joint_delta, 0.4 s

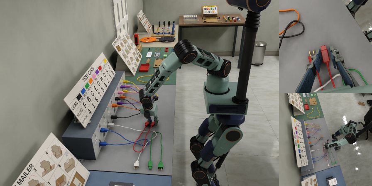R joints -53 55 -35 107 17 41 118, 424 93 26, -10 -38 -92, -97 26 0, 27. Torso joints 388. Base. Camera 260 1380 968, 16 -86 -48, -99 -15 -7

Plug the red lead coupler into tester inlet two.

R496507501479501516508500 B500500500
